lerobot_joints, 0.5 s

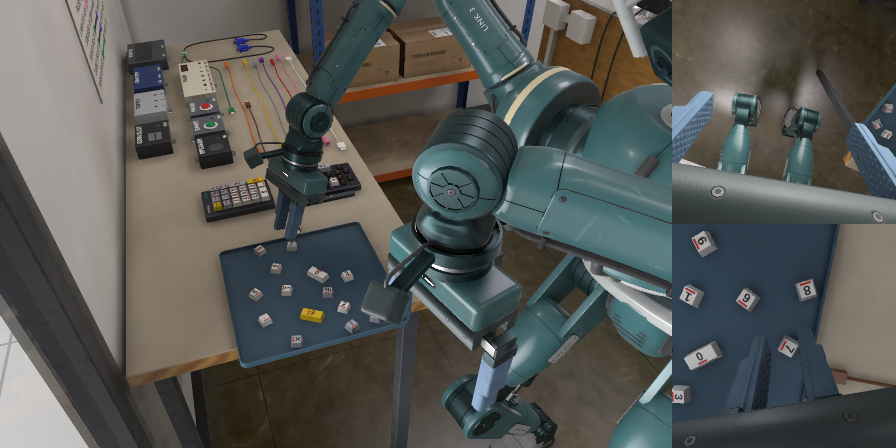R joints -17 142 -16 114 140 -25 174, 428 -412 857, 33 5 -94, 13 -99 0, 23. L joints 125 13 -102 71 -57 98 -123, 479 41 1047, 0 0 -100, 0 -100 0, 110. Torso joints 254. Base. Camera 714 264 1465, -38 -67 -64, -85 53 -4
{"right_j1.pos": -16.6, "right_j2.pos": 142.4, "right_j3.pos": -16.5, "right_j4.pos": 114.2, "right_j5.pos": 140.2, "right_j6.pos": -25.0, "right_j7.pos": 173.6, "right_grip.pos": 21, "left_j1.pos": 124.9, "left_j2.pos": 13.0, "left_j3.pos": -101.6, "left_j4.pos": 71.0, "left_j5.pos": -57.1, "left_j6.pos": 98.3, "left_j7.pos": -123.0, "left_grip.pos": 100, "t1.pos": 254.3, "forward.pos": 0.0, "left.pos": 0.0, "turn_left.pos": 0.0}

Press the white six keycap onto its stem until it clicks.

{"right_j1.pos": -38.0, "right_j2.pos": 141.7, "right_j3.pos": 9.6, "right_j4.pos": 97.1, "right_j5.pos": 136.9, "right_j6.pos": -33.1, "right_j7.pos": 172.0, "right_grip.pos": 21, "left_j1.pos": 124.9, "left_j2.pos": 13.0, "left_j3.pos": -101.6, "left_j4.pos": 71.0, "left_j5.pos": -57.0, "left_j6.pos": 98.3, "left_j7.pos": -122.9, "left_grip.pos": 100, "t1.pos": 254.2, "forward.pos": -0.1, "left.pos": 0.0, "turn_left.pos": 0.0}
